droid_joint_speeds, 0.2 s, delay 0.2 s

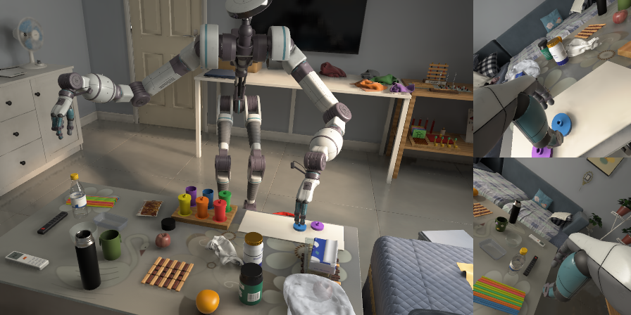R joints 19 51 47 89 60 -73 -16, 520 -852 354, 7 -1 -100, 96 -25 7, 27, tips 21 25 153, 22 90 154, 9 54 93. L joints 65 40 -51 84 41 -44 15, 794 226 75, 1 -1 -100, -93 37 -1, 68, tips 21 -14 153, 30 -102 155, 6 -102 155. Torso joints 347. Camera 2145 -167 967, -91 7 -41, 6 100 3

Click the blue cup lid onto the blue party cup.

[0.00, 0.00, 0.00, 0.00, 0.00, 0.00, 0.00, 0.78, 0.000, 0.000, 0.000, 0.000, 0.000, 0.000, 0.000, 0.000, 0.000, -0.04, -0.08, -0.02, -0.19, -0.02, 0.14, -0.07, 0.45, 0.000, 0.000, 0.000, 0.000, 0.000, 0.000, 0.000, 0.000, 0.000, 0.000]
